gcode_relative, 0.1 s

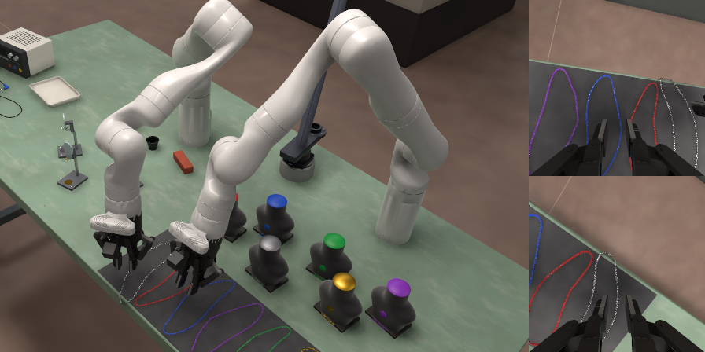R 587 -112 56, 8 4 -100, 41 -91 0, 24. L 563 47 74, 27 -11 -96, -6 -99 10, 24. Camera 1208 551 1039, -68 -37 -63, -54 84 9

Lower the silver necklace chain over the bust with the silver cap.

T1 G91 G1 X-1.0 Y-0.3 Z-8.1
T2 G91 G1 X0.1 Y0.2 Z0.0 A1.0 B2.4 C2.9 S24.1
